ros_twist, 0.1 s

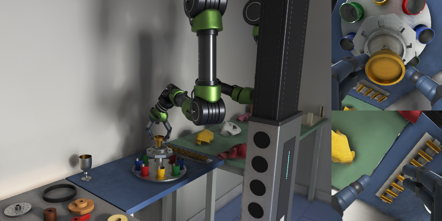R 413 -277 1003, 0 0 -100, -65 76 0, 47, tips 0 -33 146, 12 31 147, -12 31 147. L 410 88 974, 8 -12 -99, 84 55 0, 47, tips 0 31 145, 12 -33 146, -12 -33 147. Base. Camera -530 1118 1410, 64 -74 -21, -75 -66 1

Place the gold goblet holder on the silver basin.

right_twist: {linear: {x: 0.000, y: 0.000, z: 0.000}, angular: {x: 0.00, y: 0.00, z: 0.00}}
right_gripper: {position: 0.047}
right_thumb: {thumb_x: 0.000, thumb_y: 0.000, thumb_z: 0.000}
right_index: {index_x: 0.000, index_y: 0.000, index_z: 0.000}
right_middle: {middle_x: 0.000, middle_y: 0.000, middle_z: 0.000}
left_twist: {linear: {x: 0.000, y: 0.000, z: 0.000}, angular: {x: 0.00, y: 0.00, z: 0.00}}
left_gripper: {position: 0.033}
left_thumb: {thumb_x: 0.000, thumb_y: 0.000, thumb_z: 0.000}
left_index: {index_x: 0.000, index_y: 0.000, index_z: 0.000}
left_middle: {middle_x: 0.000, middle_y: 0.000, middle_z: 0.000}
cmd_vel: {linear: {x: 0.000, y: 0.000}, angular: {z: 0.00}}
